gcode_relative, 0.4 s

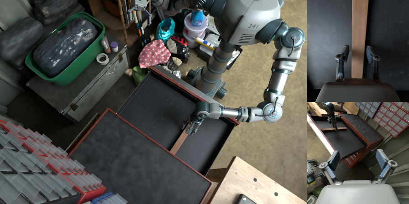R 294 -436 1185, 75 61 -25, 65 -62 43, 96. L 552 78 882, 34 0 -94, -1 -100 0, 49. Base. Camera 878 47 2055, -28 -19 -94, -57 82 1

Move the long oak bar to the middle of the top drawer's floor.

T2 G91 G1 X-0.1 Y-0.4 Z0.5 A0.1 B0.1 C0.0 S0.0
